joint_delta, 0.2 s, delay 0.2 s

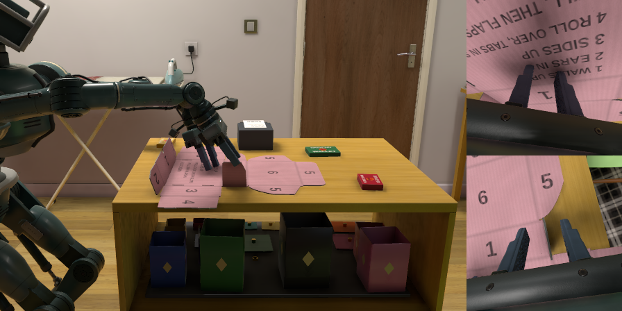R joints 103 13 -110 50 -89 56 -143, 723 -121 87, 56 5 -82, 7 -100 -1, 44. L joints 86 14 -84 64 -106 70 24, 639 26 18, 38 -19 -91, 47 88 1, 30. Torso joints 275. Base. Camera 830 -1386 483, -8 95 -29, 100 9 0

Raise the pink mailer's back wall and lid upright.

R447464501429498470470476 L488491492485500495491501 T499 B500500500
